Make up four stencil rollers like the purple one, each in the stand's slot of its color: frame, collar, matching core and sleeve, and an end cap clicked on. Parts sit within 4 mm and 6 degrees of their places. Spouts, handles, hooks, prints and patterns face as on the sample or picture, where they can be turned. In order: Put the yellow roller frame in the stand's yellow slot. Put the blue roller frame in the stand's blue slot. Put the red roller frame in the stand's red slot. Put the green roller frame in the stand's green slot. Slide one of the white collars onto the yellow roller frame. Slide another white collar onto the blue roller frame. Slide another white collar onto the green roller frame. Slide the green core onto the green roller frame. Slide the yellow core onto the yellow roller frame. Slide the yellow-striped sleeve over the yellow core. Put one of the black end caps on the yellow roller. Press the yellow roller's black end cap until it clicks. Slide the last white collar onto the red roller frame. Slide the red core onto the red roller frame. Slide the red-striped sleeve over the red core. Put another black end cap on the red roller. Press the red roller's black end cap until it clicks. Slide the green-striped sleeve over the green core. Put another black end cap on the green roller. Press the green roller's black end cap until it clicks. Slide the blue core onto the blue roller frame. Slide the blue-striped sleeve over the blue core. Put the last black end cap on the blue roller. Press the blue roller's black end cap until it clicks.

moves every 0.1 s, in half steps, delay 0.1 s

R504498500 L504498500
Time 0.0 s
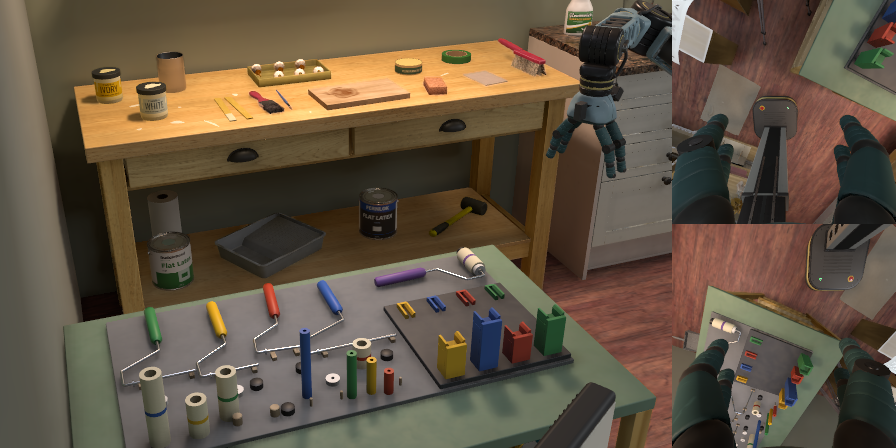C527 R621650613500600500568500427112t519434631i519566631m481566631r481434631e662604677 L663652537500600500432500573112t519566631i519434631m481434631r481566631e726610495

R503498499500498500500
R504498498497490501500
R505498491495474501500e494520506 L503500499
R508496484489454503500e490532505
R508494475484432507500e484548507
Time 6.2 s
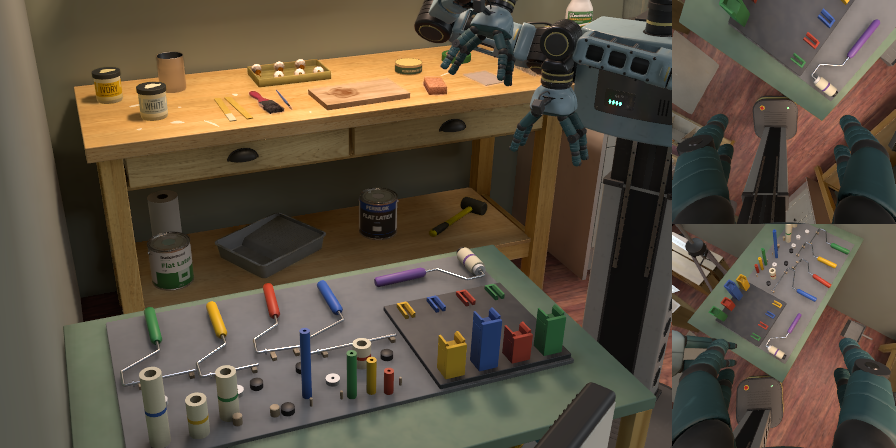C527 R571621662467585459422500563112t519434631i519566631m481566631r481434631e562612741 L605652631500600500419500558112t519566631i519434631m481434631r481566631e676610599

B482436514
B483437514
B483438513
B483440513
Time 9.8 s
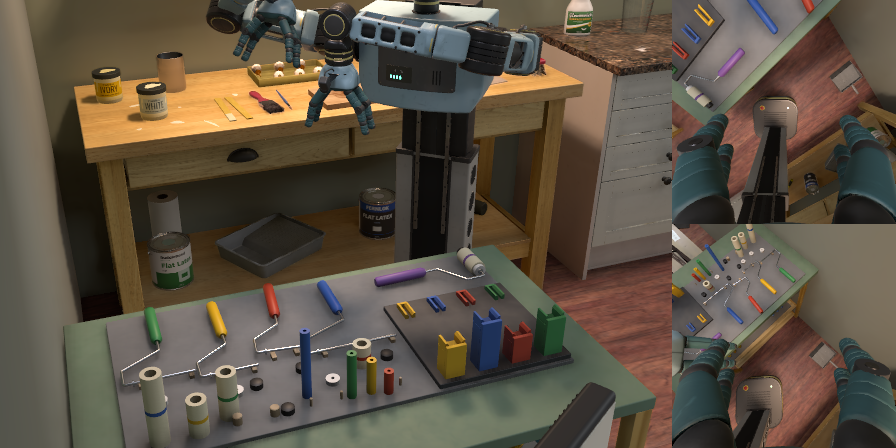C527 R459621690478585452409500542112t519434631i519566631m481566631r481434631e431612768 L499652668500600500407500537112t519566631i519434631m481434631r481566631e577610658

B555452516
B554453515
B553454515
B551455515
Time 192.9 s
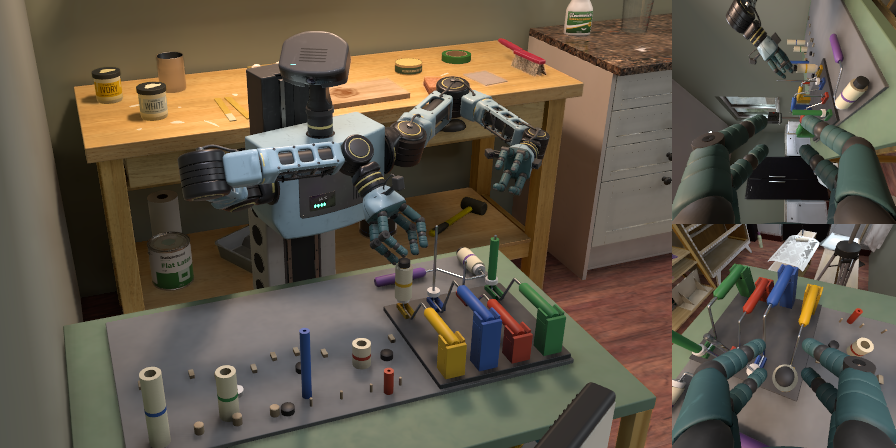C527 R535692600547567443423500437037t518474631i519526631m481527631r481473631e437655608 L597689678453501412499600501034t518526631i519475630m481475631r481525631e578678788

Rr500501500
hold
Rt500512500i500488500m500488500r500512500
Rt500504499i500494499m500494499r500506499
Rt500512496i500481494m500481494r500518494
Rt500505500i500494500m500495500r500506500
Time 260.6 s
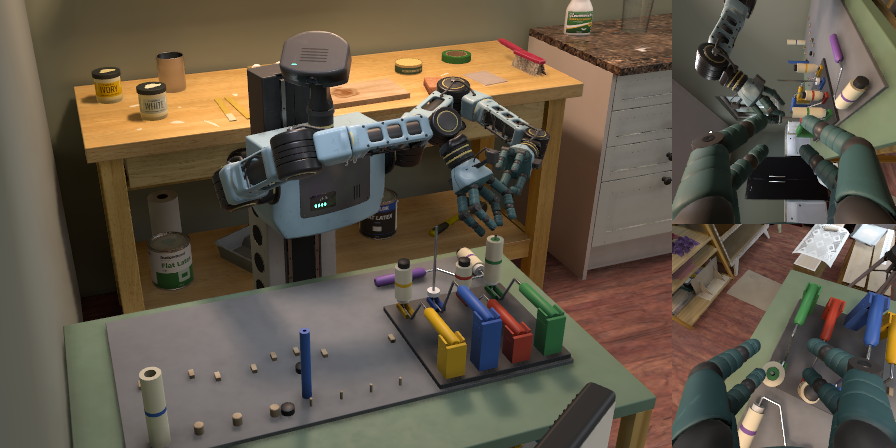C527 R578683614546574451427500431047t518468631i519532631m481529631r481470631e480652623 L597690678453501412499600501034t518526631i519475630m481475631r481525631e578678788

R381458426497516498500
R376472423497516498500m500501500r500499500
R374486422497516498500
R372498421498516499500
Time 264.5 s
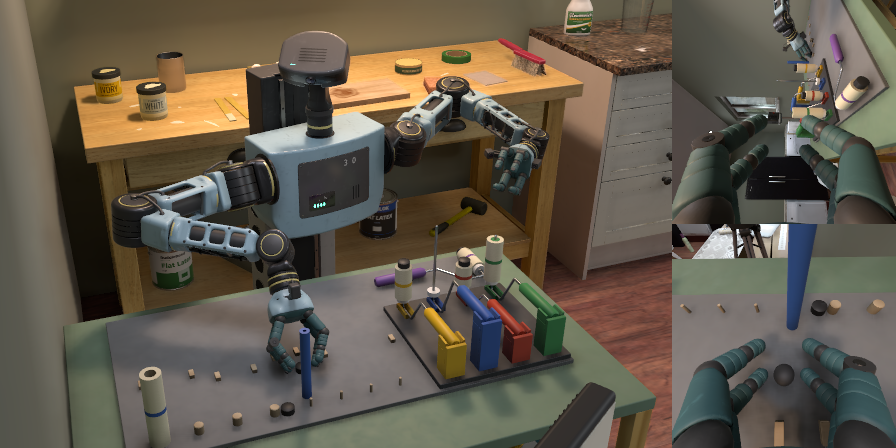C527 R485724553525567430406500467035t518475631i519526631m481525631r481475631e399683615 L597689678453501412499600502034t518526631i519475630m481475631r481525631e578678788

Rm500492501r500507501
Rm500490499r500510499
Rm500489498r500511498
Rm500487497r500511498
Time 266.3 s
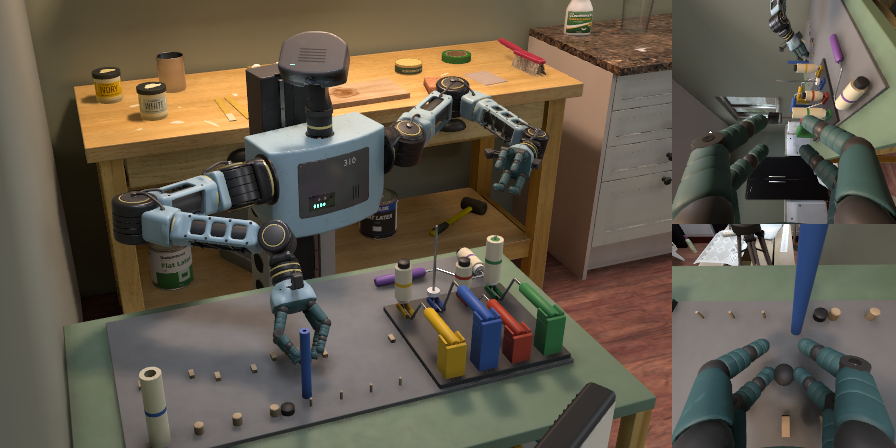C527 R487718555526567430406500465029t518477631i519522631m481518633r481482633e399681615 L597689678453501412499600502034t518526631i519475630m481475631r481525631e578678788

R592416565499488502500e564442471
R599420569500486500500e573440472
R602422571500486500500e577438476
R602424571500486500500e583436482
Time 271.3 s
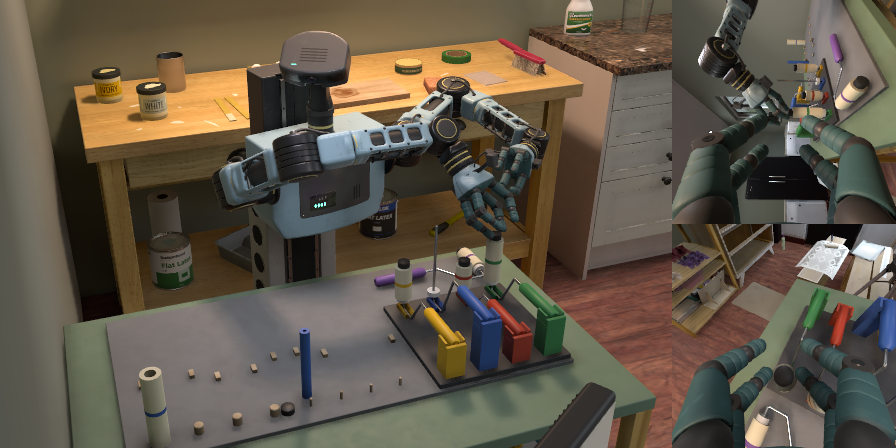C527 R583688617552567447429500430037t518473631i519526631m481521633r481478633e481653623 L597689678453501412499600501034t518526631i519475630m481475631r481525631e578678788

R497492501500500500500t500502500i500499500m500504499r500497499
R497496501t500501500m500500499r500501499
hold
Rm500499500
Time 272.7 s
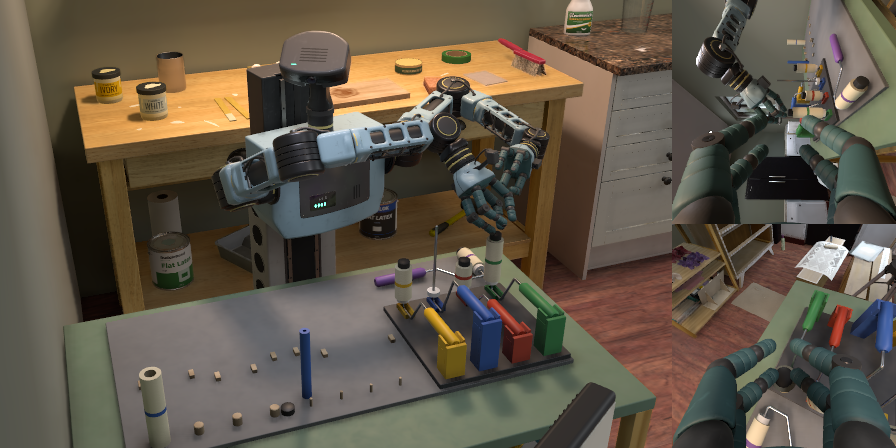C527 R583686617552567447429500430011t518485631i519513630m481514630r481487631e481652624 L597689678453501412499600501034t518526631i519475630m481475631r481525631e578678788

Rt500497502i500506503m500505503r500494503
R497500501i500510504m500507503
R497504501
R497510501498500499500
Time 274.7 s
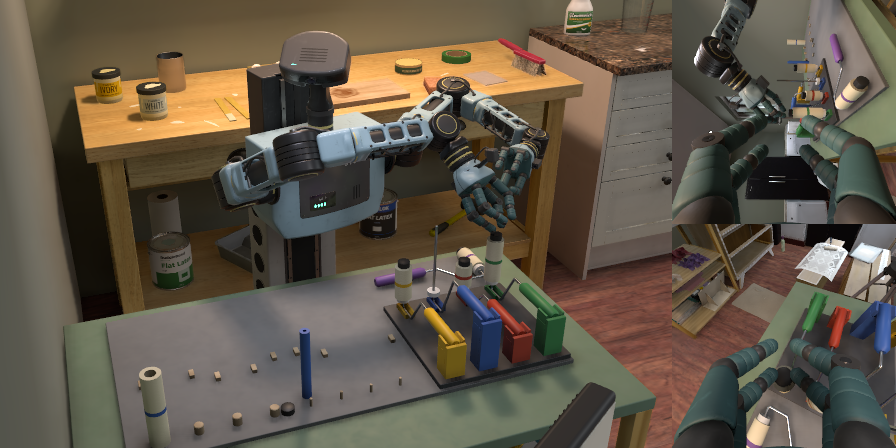C527 R583685617552567447429500430011t518486631i519514631m481515631r481485632e481652624 L597689678453501412499600501034t518526631i519475630m481475631r481525631e578678788

hold
R490486494500502500500t500490500i500510500m500509500r500491500
R477472484
R453468462498506499500
R427472442498510499500r500496500
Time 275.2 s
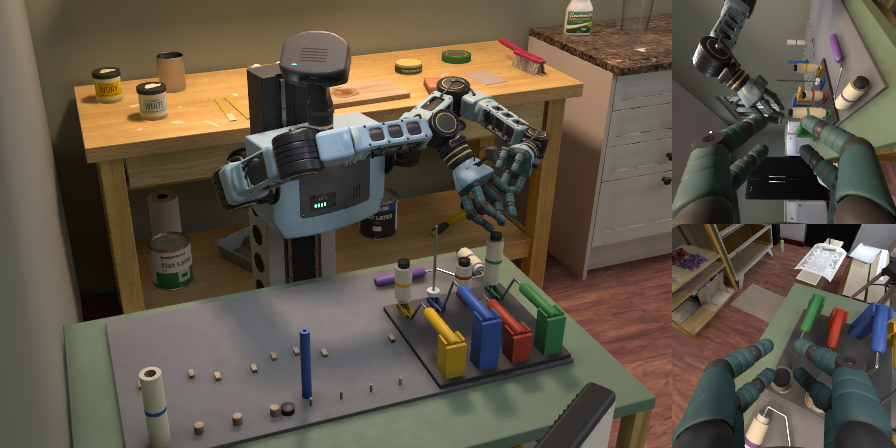C527 R582684616552567447429500430024t518479631i519520631m481520632r481481631e480652624 L597689678453501412499600501034t518526631i519475630m481475631r481525631e578678788

R408482424498512499500e419486461
R397490415498514499500
R392494412497514498500
R390498411497514498500
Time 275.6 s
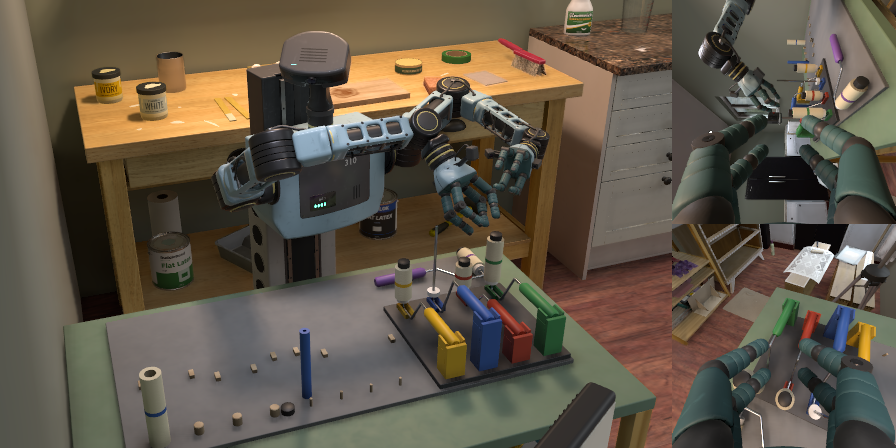C527 R570680605549566443425500434031t518476631i519524631m481523632r481477631e468649617 L597689678453501412499600501034t518526631i519475630m481475631r481525631e578678788

R391498409498516499500
R391498409498516499500
R391498409498516499500
R390498411497514498500e405518483
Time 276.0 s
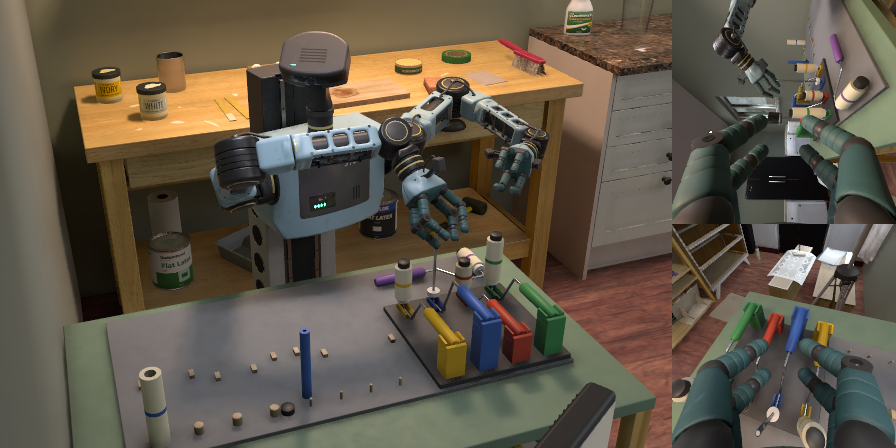C527 R552680590546564438420500441031t518476631i519524631m481524632r481477631e452651611 L597689678453501412499600501034t518526631i519475630m481475631r481525631e578678788

R390500411498514499500e407520488
R392498412498514499500
R392500412497516501500
R392498412496516500500
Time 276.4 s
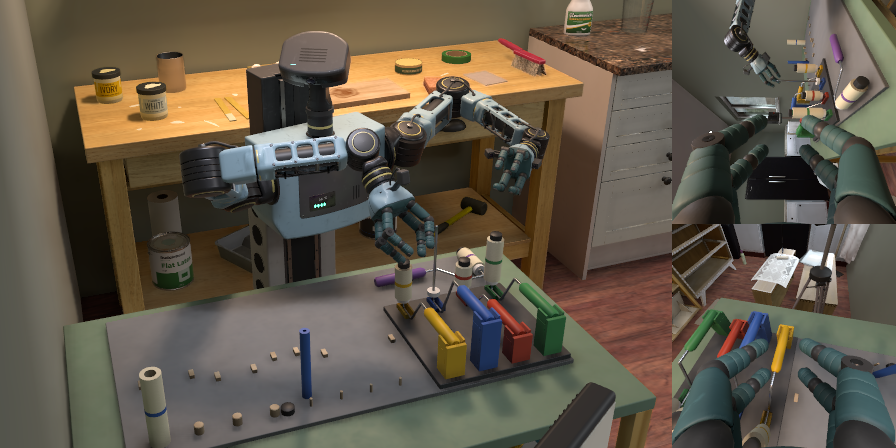C527 R534680575541563434415500447031t518476631i519524631m481524632r481477631e435654608 L597689678453501412499600501034t518526631i519475630m481475631r481525631e578678788

R390500411496516500500
R391498409497516498500
R391498409497516498500e431532510
R393498410497514498500e439530512
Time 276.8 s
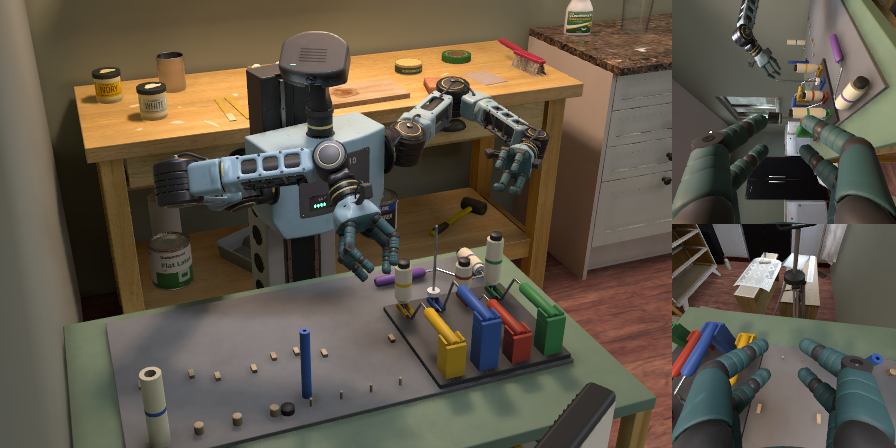C527 R517679560536561429411500454031t518476631i519524631m481524632r481477631e422660608 L597689678453501412499600501034t518526631i519475630m481475631r481525631e578678788

R394500413497514498500e442528514
R398504418498514499500
R405514425498514499500
R416524433498512499500
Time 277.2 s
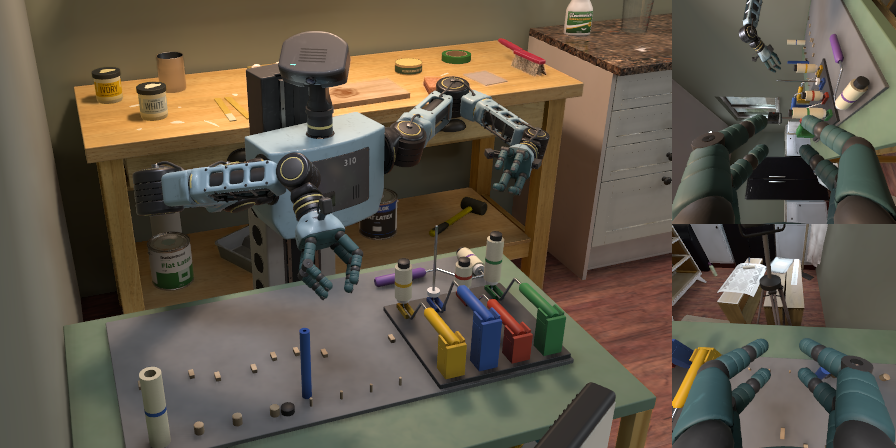C527 R499679545531560426408500461031t518476631i519524631m481524632r481477631e412665610 L597689678453501412499600501034t518526631i519475630m481475631r481525631e578678788

R440532452
R465536472
R486528489
hold
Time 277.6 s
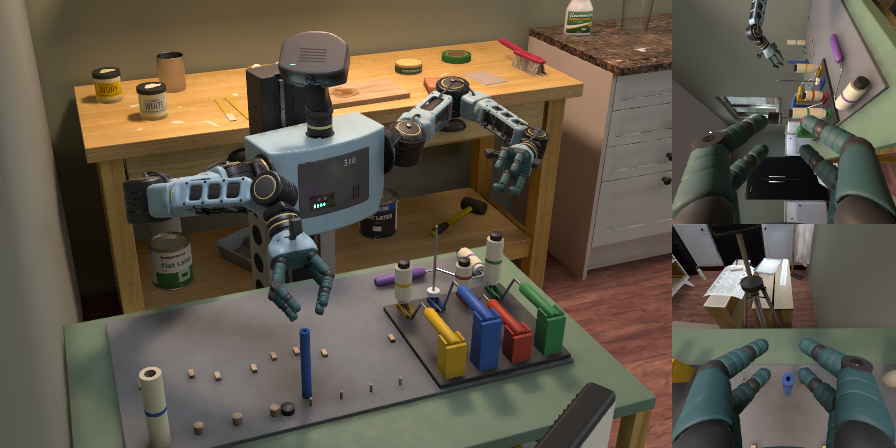C527 R488684536528559424406501466031t518476631i519524631m481524632r481477631e407670612 L597689678453501412499600502034t518526631i519475630m481475631r481525631e578678788

hold
hold
hold
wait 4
R499508502498502499500
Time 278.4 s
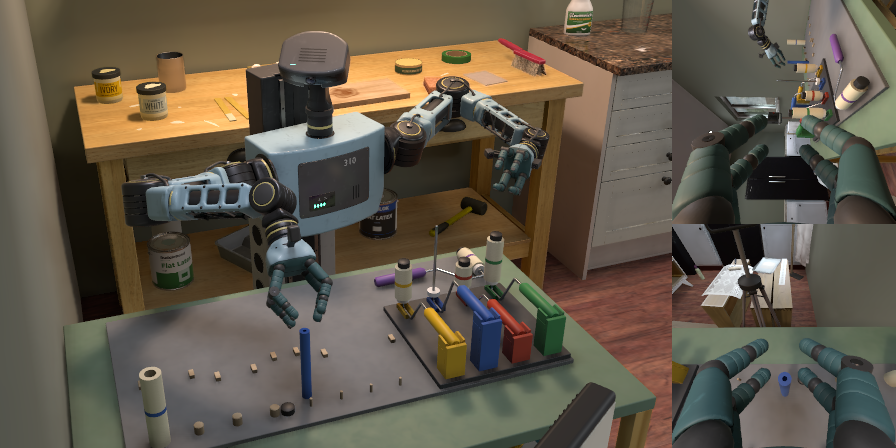C527 R488686535527559424406500466031t518476631i519524631m481524632r481477631e407671612 L597689678453501412499600502034t518526631i519475630m481475631r481525631e578678788

R499520502497502501500
R499528502
R499530502
R497528501
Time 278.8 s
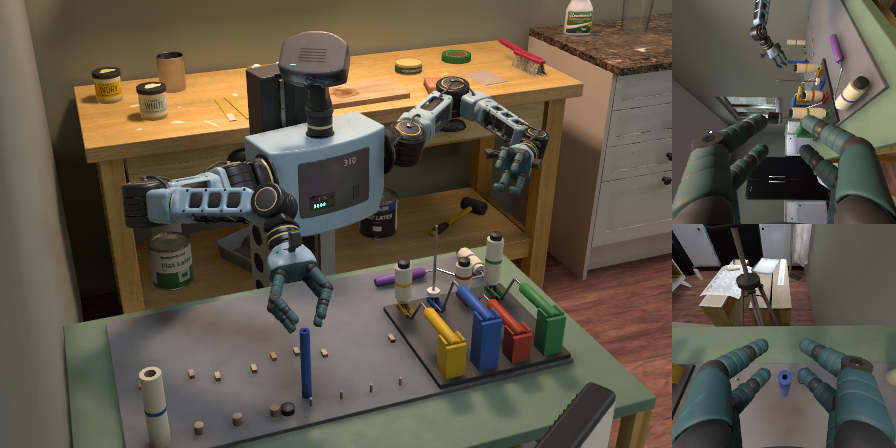C527 R488689535527558423406500467031t518476631i519524631m481524632r481477631e406672611 L597689678453501412499600502034t518526631i519475630m481475631r481525631e578678788

R497524501
R497516501
hold
hold
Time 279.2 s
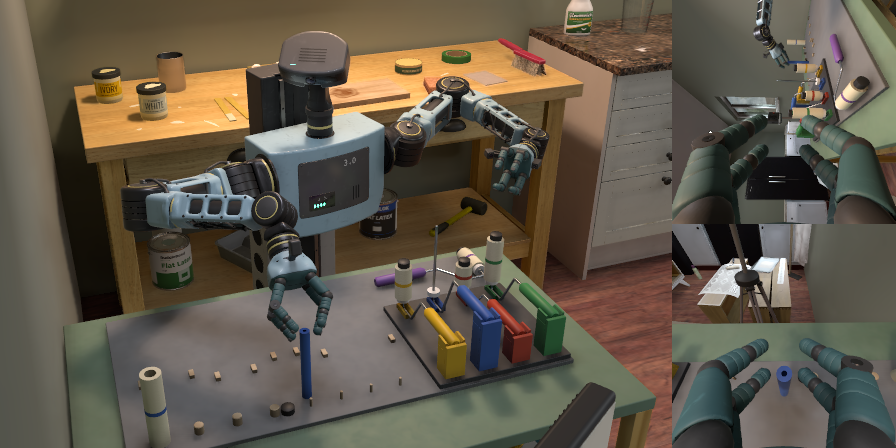C527 R488693535527558423406499467031t518476631i519524631m481524632r481477631e406673611 L597689678453501412499600502034t518526631i519475630m481475631r481525631e578678788

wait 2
Rt500504500i500496500m500492500r500508501
Rm500486496r500514496
Rm500486496r500514496
Rm500486495r500514495
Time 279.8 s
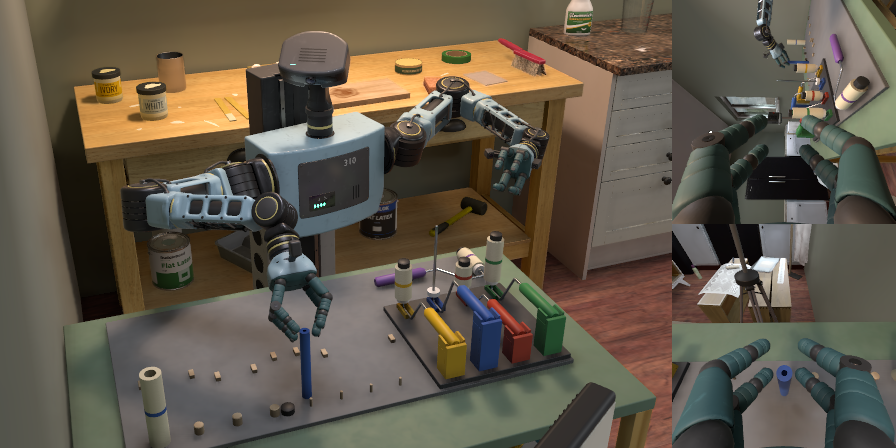C527 R488693535527558423406500467026t518479631i519521631m481518631r481482631e406673611 L597689678453501412499600502034t518526631i519475630m481475631r481525631e578678788

Rm500487495r500513495
hold
hold
hold
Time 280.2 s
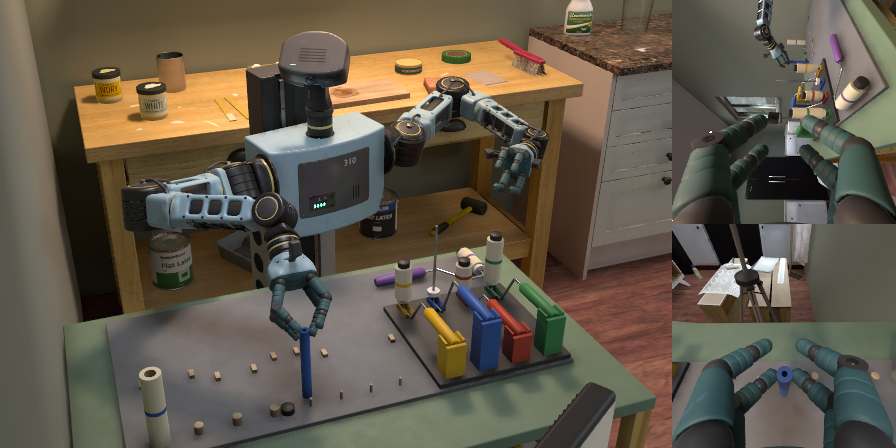C527 R488693535527558423406500467023t518480631i519520631m481515630r481486630e406673611 L597689678453501412499600502034t518526631i519475630m481475631r481525631e578678788

hold
R499480502
R499458502
R501424505
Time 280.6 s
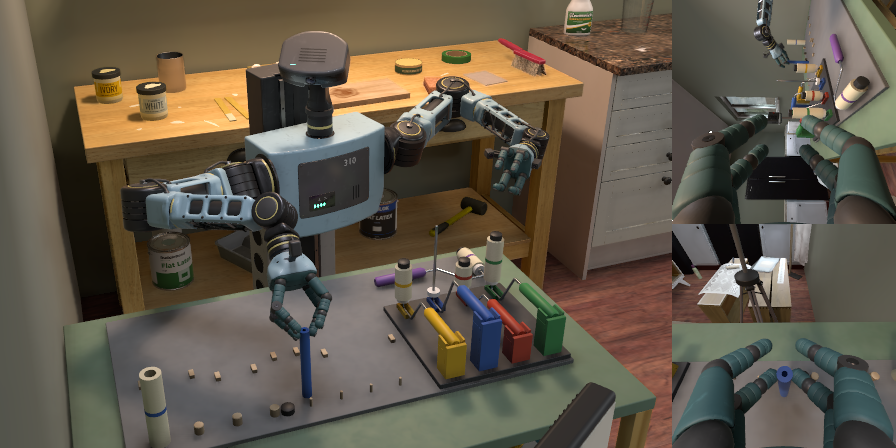C527 R488693535527558423406500467023t518480631i519520631m481515630r481486630e406673611 L597689678453501412499600502034t518526631i519475630m481475631r481525631e578678788

R507400511e521460501
R525390532500496500500
R544394555500492500500
R564410576500488500500
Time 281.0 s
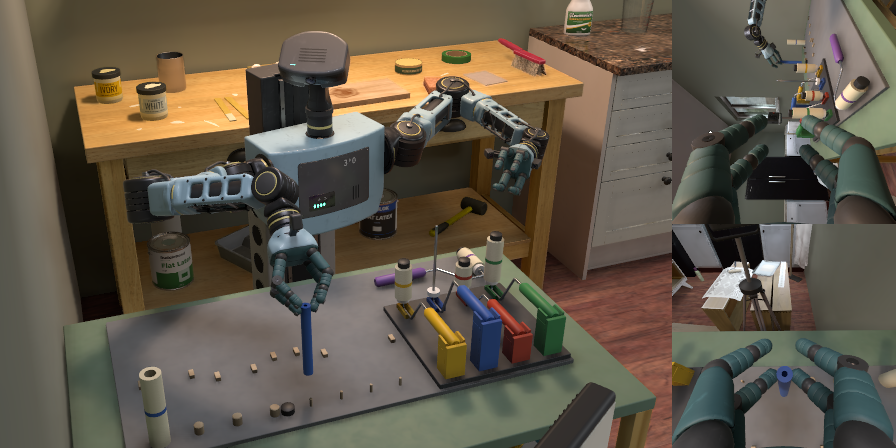C527 R489679537527558423406500467023t518480631i519520631m481515630r481486630e409668611 L597689678453501412499600502034t518526631i519475630m481475631r481525631e578678788

R575426589500488500500
R582440596500486500500
R584446597500486500500e546450504
R586448598500486500500
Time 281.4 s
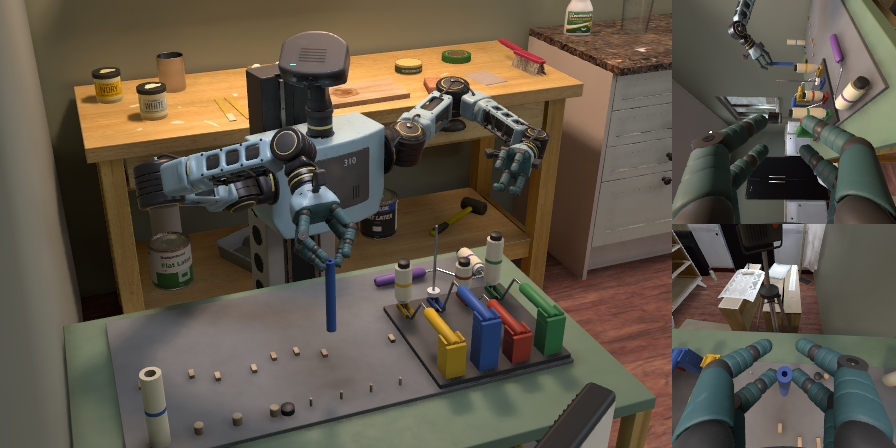C527 R501666550532558425408500460023t518480631i519520631m481515630r481486630e415661611 L597689678453501412499600501034t518526631i519475630m481475631r481525631e578678788

R586448598501486498500
R585448600501486498500
R583448599501486498500
R583448599500484500500
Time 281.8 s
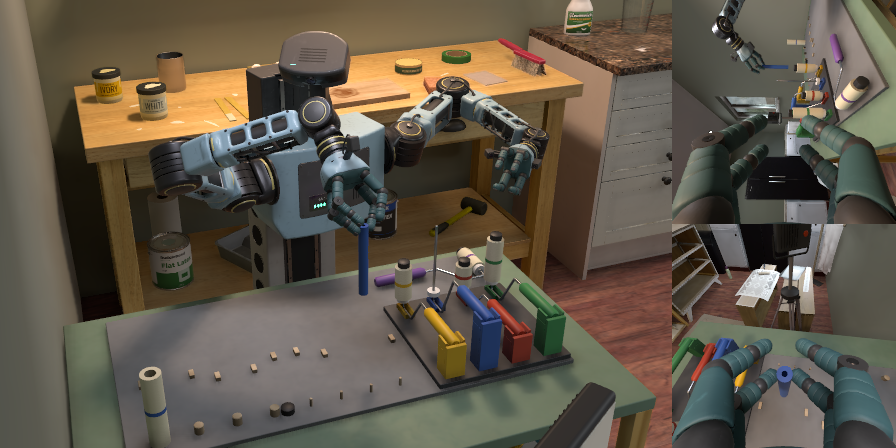C527 R516657566538559428411500454023t518480631i519520631m481515630r481486630e424652612 L597689678453501412499600501034t518526631i519475630m481475631r481525631e578678788

R586448598500484500500e568452522
R586450598500484500500e571452529
R586450598500486500500
R583450599501486498500
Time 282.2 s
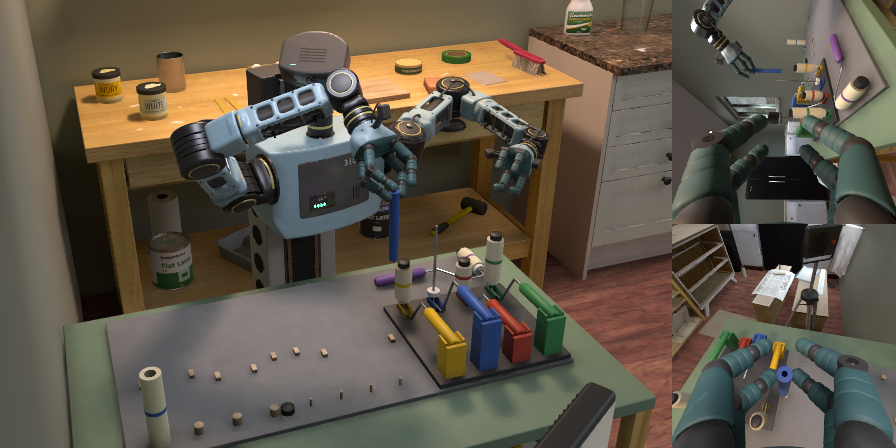C527 R530649582543559432416500446023t518480631i519520631m481515630r481486630e435644616 L597689678453501412499600501034t518526631i519475630m481475631r481525631e578678788

R580452597501486498500
R576464590499486497500
R570480582498486499500
R550502560
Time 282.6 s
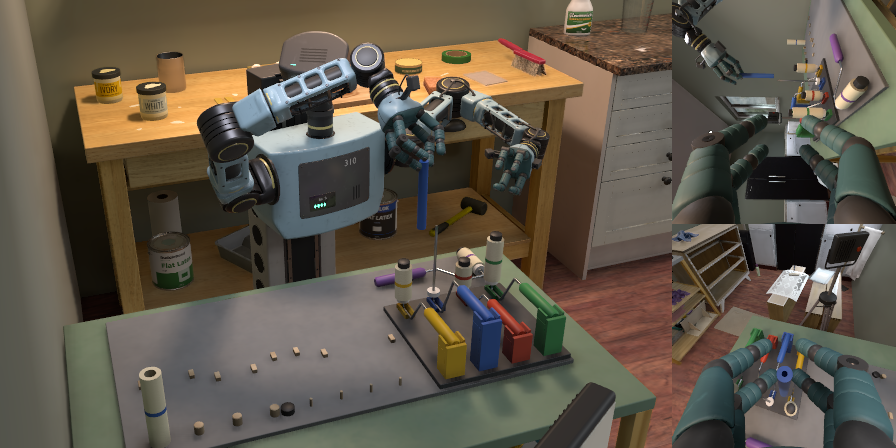C527 R544641598548559435420500440023t518480631i519520631m481515630r481486630e448638622 L597689678453501412499600501034t518526631i519475630m481475631r481525631e578678788

R528520538500494500500
R510522518
R501514505501498498500
hold
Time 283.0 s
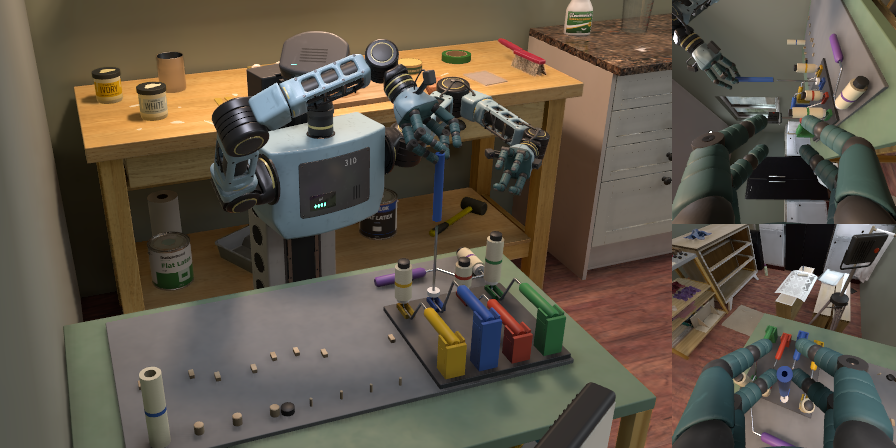C527 R551643606551559437423499437023t518480631i519520631m481515630r481486630e453637624 L597690678453501412499600501034t518526631i519475630m481475631r481525631e578678788

hold
hold
hold
R496500500
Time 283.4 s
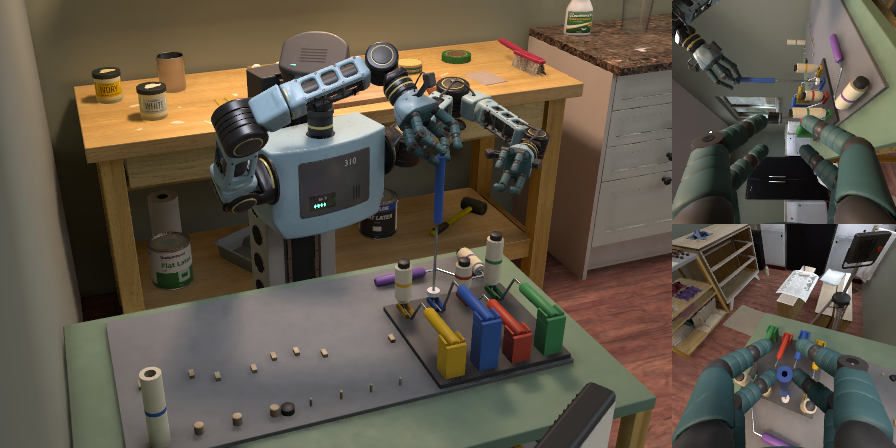C527 R552643606552559438423500436023t518480631i519520631m481515630r481486630e453637623 L597689678453501412499600501034t518526631i519475630m481475631r481525631e578678788

R494500499
hold
hold
hold
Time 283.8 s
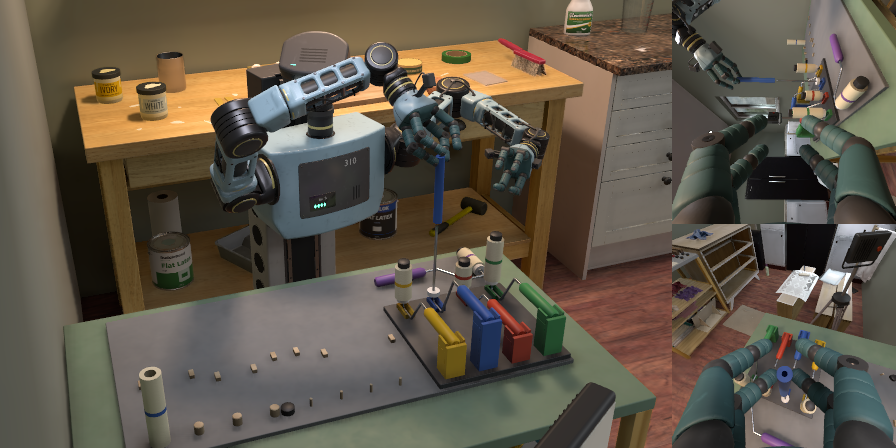C527 R551644606552559438423500436023t518480631i519520631m481515630r481486630e453637623 L597689678453501412499600501034t518526631i519475630m481475631r481525631e578678788

hold
R497502501
R496506500
R497510498
R497510498
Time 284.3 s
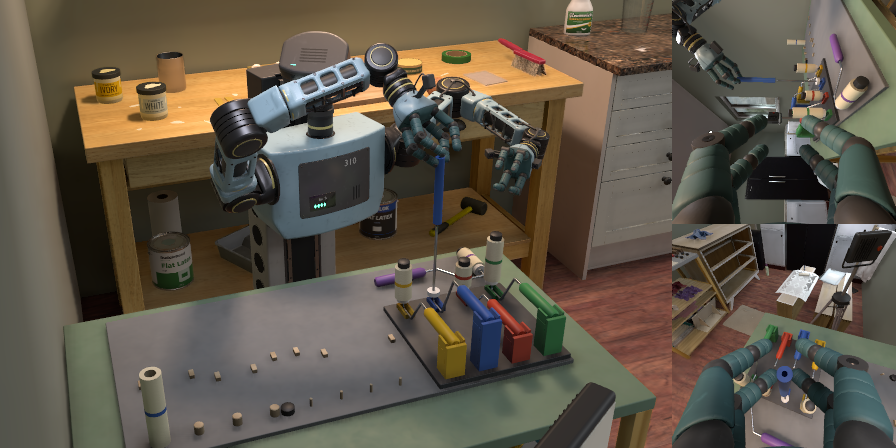C527 R551644606552559438423500436023t518480631i519520631m481515630r481486630e453638623 L597689678453501412499600501034t518526631i519475630m481475631r481525631e578678788

R497510501
R497510501
R496508502
hold
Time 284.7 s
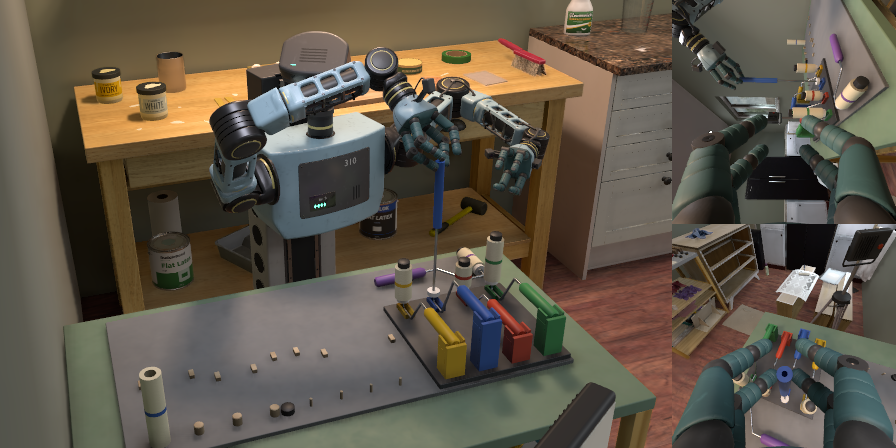C527 R551646606552559438423500436023t518480631i519520631m481515630r481486630e452638622 L597689678453501412499600501034t518526631i519475630m481475631r481525631e578678788

hold
R497500501
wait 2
R497512501
R497528501
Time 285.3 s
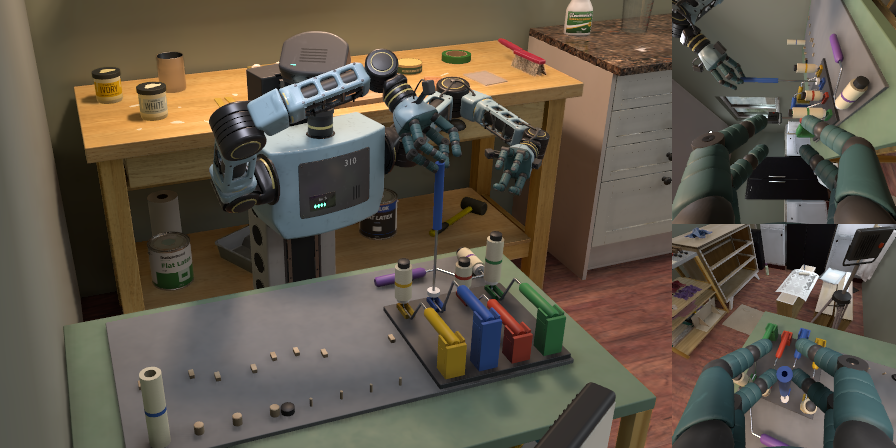C527 R551647606552559438423500436023t518480631i519520631m481515630r481486630e452638622 L597689678453501412499600501034t518526631i519475630m481475631r481525631e578678788

R497548501
R497562501e491508488
R497572501
R496576500
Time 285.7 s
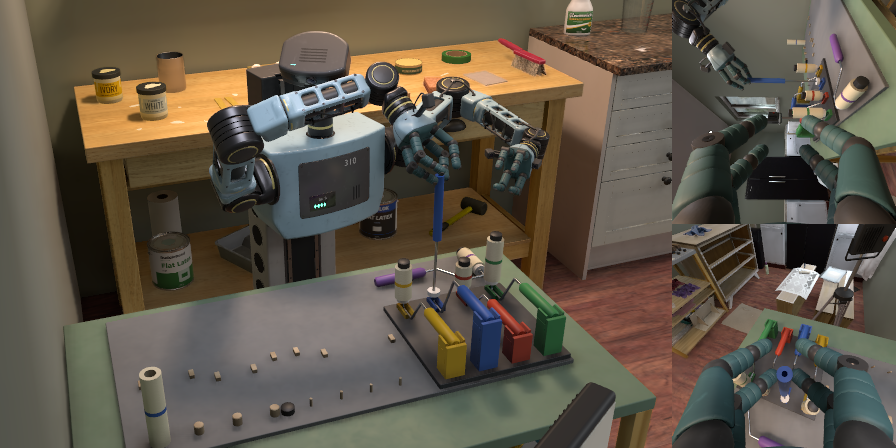C527 R552655606552558437423500436023t518480631i519520631m481515630r481486630e451640620 L597689678453501412499600501034t518526631i519475630m481475631r481525631e578678788

R496576500
R497576501
R497576501
R497574501
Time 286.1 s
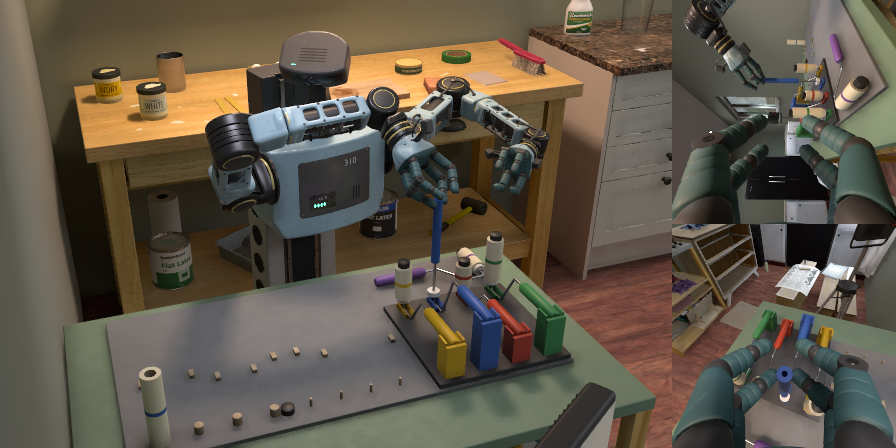C527 R551668606552558437423500436023t518480631i519520631m481515630r481486630e450642618 L597689678453501412499600501034t518526631i519475630m481475631r481525631e578678788

R497572501
R497566501
R497552501
R497538501
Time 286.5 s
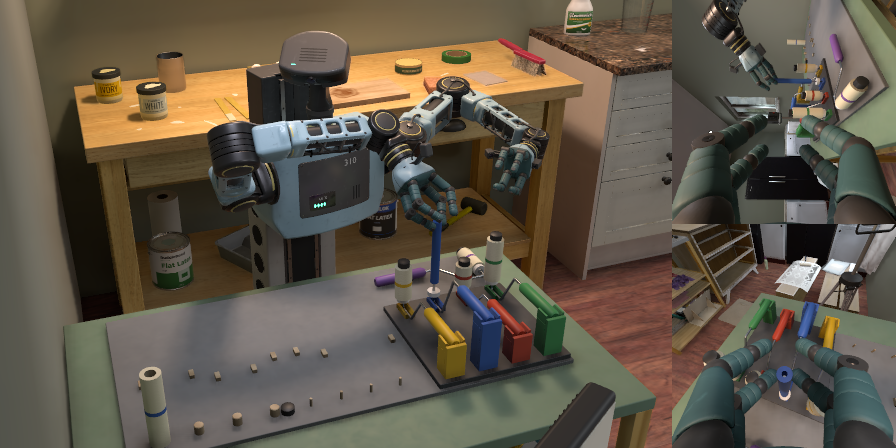C527 R552679606552558437423500436023t518480631i519520631m481515630r481486630e451645615 L597689678453501412499600501034t518526631i519475630m481475631r481525631e578678788

R497522501
hold
R497502501499500502500
hold
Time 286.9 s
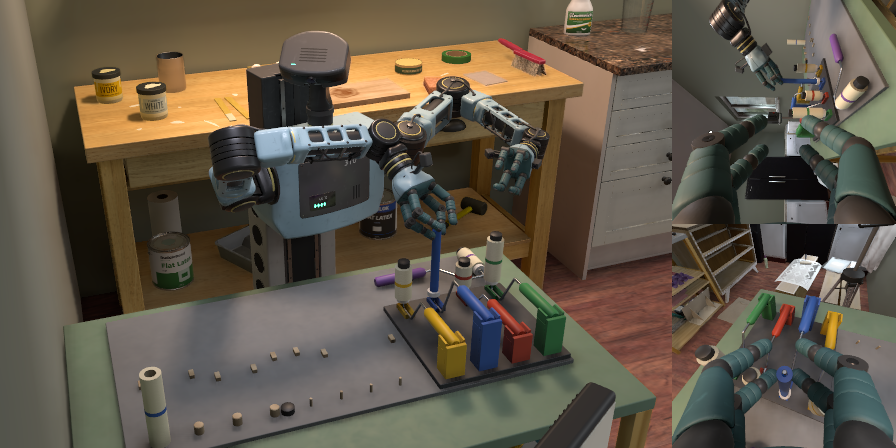C527 R551683606552559438423500436023t518480631i519520631m481515630r481486630e451646614 L597689678453501412499600501034t518526631i519475630m481475631r481525631e578678788

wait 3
Rm500491497r500509497
R497496501m500497499r500503499
R497492501t500499500i500501500m500501500r500499500
R497484501t500496500i500504500m500503500r500497500
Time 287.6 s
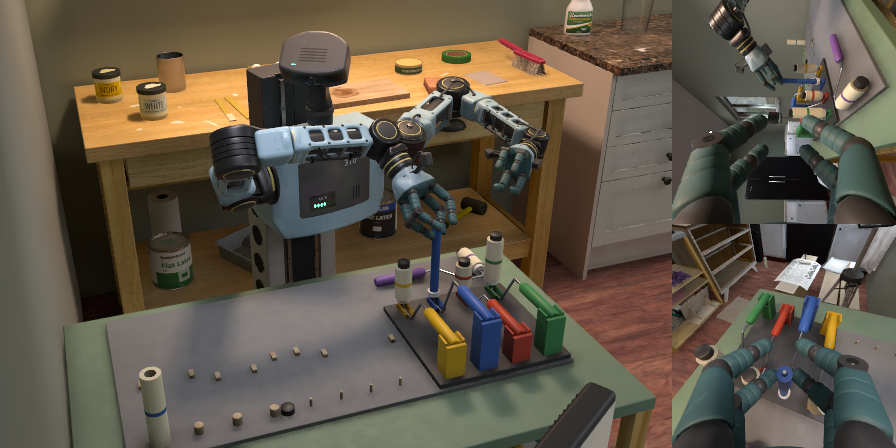C527 R551683606551559437423499436023t518480631i519520631m481515630r481486630e451646614 L597689678453501412499600501034t518526631i519475630m481475631r481525631e578678788

R497470501t500494500i500506500m500505500r500495500
R492454498t500490500i500510500m500515500r500484500e491486511
R475438483501502498500m500513501r500486501e473486510
R452432464503506499500
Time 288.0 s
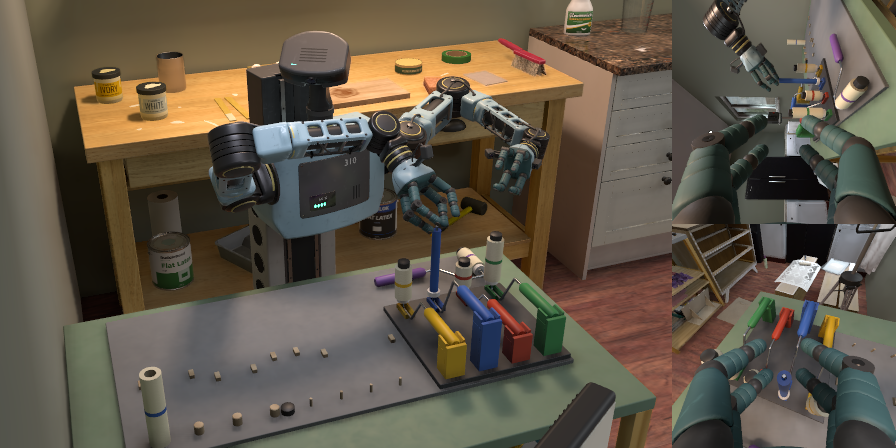C527 R551678606551559437423499436038t518472631i519527631m481524631r481477630e451645615 L597690678453501412499600501034t518526631i519475630m481475631r481525631e578678788

R424448440504510500500
R402472422503512502500
R391494414503512502500
R388504411505514503500
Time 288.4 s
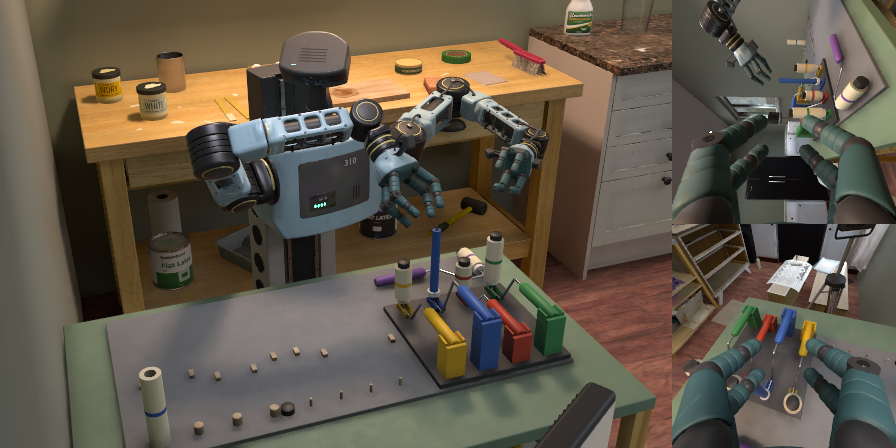C527 R539670596548560436420500440045t518469631i519530631m481530631r481470631e441646614 L597689678453501412499600501034t518526631i519475630m481475631r481525631e578678788

R386508410505514503500e406540493
R386508410505516503500e410540498
R386508410505514503500e413544501
R386510410505514503500e421546504
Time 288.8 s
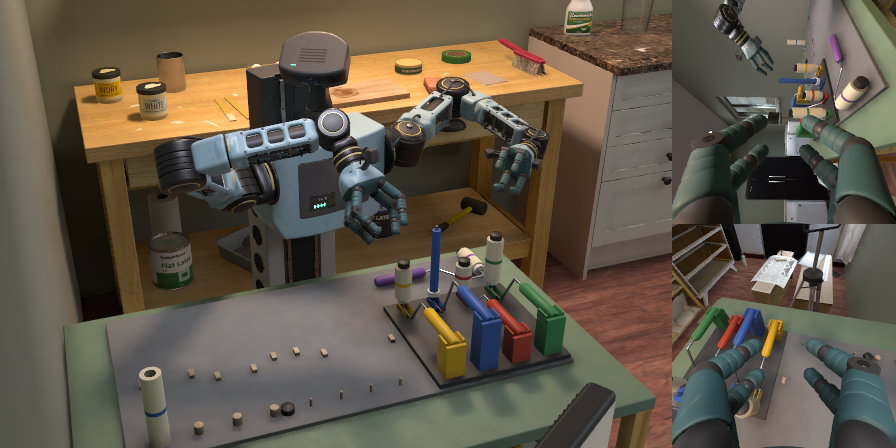C527 R521671581542563435416501446045t518469631i519531631m481530631r481470631e425652612 L597689678453501412499600501034t518526631i519475630m481475631r481525631e578678788

R386510410505514503500e426548507
R386510410505516503500e433548511
R386510410505516503500e442546512
R388508411503516502500e448544513
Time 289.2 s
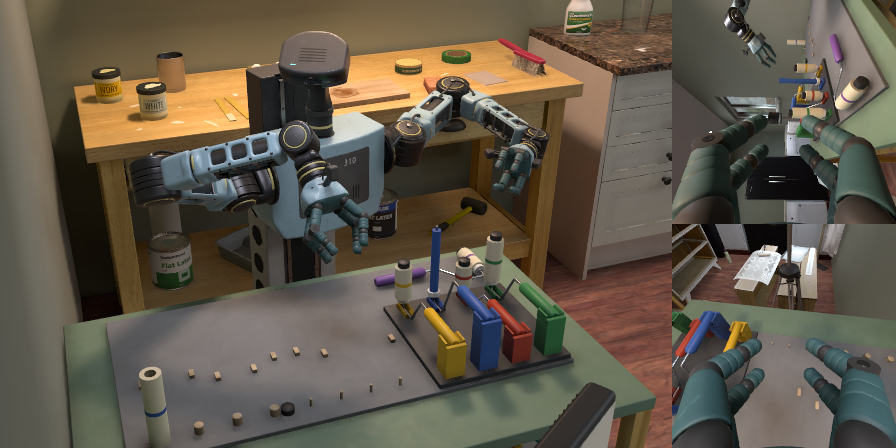C527 R502673565536565434412501453045t518469631i519531631m481530631r481470631e412660613 L597689678453501412499600501034t518526631i519475630m481475631r481525631e578678788

R388508411503514502500e455540513
R386510410505514503500e460536513
R386508410505514503500
R386510410505516503500
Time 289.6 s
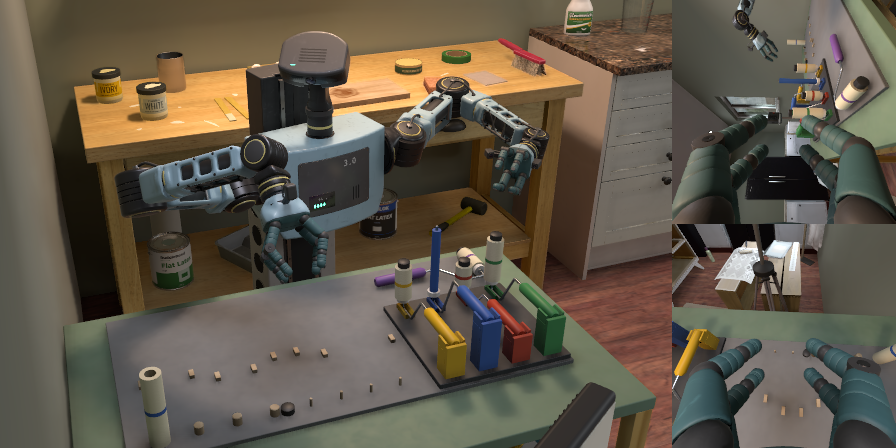C527 R484675550530568433408502460045t518469631i519531631m481530631r481470631e403667615 L597689678453501412499600501034t518526631i519475630m481475631r481525631e578678788

R388508411503516502500
R388508411503516502500
R388508411503514502500
R388508411503514502500
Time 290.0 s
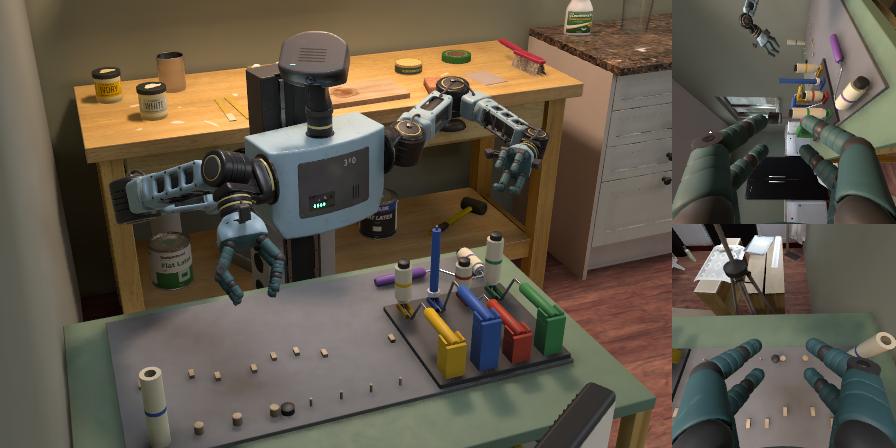C527 R465677535524570433405502468045t518469631i519531631m481530631r481470631e400672616 L597689678453501412499600501034t518526631i519475630m481475631r481525631e578678788

R388508411502514504500
R388508411502516504500e514488492
R389508412502514504500
R394510416503514502500
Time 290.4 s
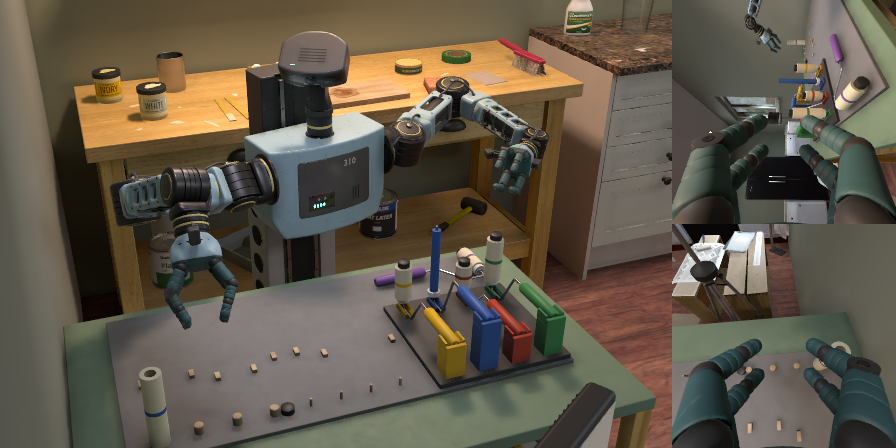C527 R446679520518573434403501475045t518469631i519531631m481530631r481470631e400673616 L597689678453501412499600502034t518526631i519475630m481475631r481525631e578678788

R404518423503514502500
R416528433502512504500
R442536453501508503500
R465538472
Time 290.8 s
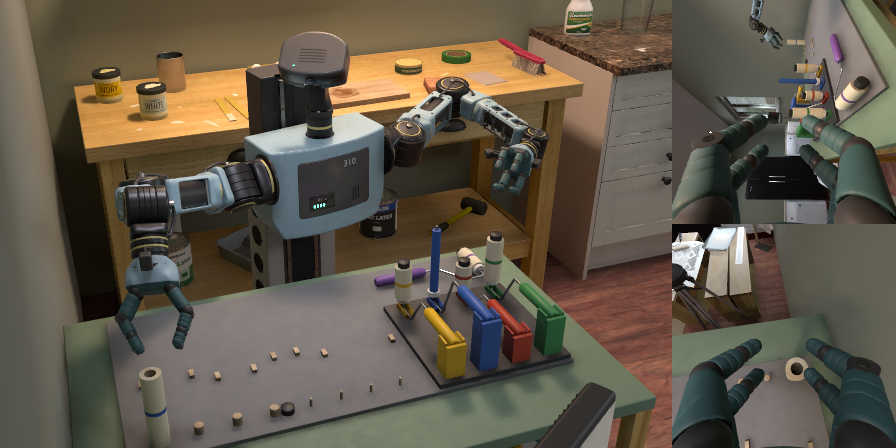C527 R430682508513575435402501482045t518469631i519531631m481530631r481470631e405670613 L597689678453501412499600502034t518526631i519475630m481475631r481525631e578678788

R486528489
hold
hold
hold
